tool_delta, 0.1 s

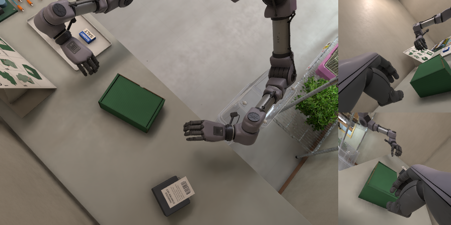R -189 949 483, 24 95 -19, 75 -31 -59, 21, tips 15 29 124, 22 64 125, 5 65 126, -12 65 122, -32 66 109. L 209 960 238, -71 71 5, 70 71 -3, 28, tips 15 -25 125, 22 -68 125, 5 -68 125, -13 -68 121, -33 -69 110. Base. Camera 1961, 13 95 30, 99 -13 0

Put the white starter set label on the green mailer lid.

R500502501500500500500t500500500i500500501m500500500r500500500l500500500 L499501498500500500499t500500500i500500500m500501500r500500500l500500500 B500524488
